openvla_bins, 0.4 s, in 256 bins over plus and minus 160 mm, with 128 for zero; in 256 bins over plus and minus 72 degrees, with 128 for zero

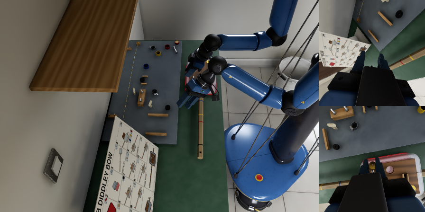R 147 -172 1401, -40 50 77, 10 -81 58, 21. L 106 -7 1185, -54 68 50, 75 13 64, 40. Base. Camera 1142, -8 -59 -80

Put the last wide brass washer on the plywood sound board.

130 129 126 128 128 128 51 128 128 128 128 128 128 108 128 128 128
